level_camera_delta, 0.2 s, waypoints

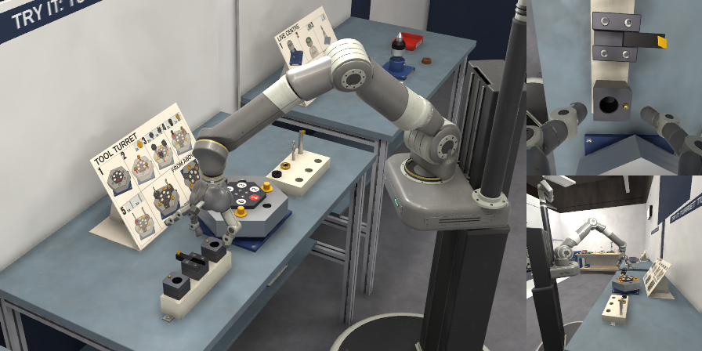R -131 1210 1639, -3 100 2, -87 -3 50, 67, tips 0 -47 176, 30 124 157, 0 44 178, -30 124 157. Base. Camera 2133, 0 53 85, 100 -1 0

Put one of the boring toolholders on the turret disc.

R500517500500500500501t500500500i500501500m500500500r500500500 B500500500
